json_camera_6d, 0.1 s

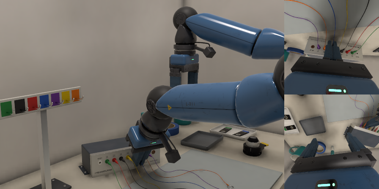R 129 -1 940, 0 98 19, -59 16 -79, 94. L -11 175 823, -26 71 66, -89 9 -45, 5. Camera 1168, 0 -98 -19
{"right": {"position": [0.129, -0.001, 0.940], "rotation": [0.806, 0.110, -0.582, -0.592, 0.158, -0.790], "gripper": 0.094}, "left": {"position": [-0.011, 0.175, 0.823], "rotation": [0.382, 0.699, -0.604, -0.887, 0.095, -0.452], "gripper": 0.005}}

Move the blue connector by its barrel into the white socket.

{"right": {"position": [0.128, 0.001, 0.939], "rotation": [0.801, 0.124, -0.586, -0.599, 0.159, -0.785], "gripper": 0.094}, "left": {"position": [-0.010, 0.175, 0.821], "rotation": [0.382, 0.700, -0.603, -0.887, 0.094, -0.452], "gripper": 0.000}}
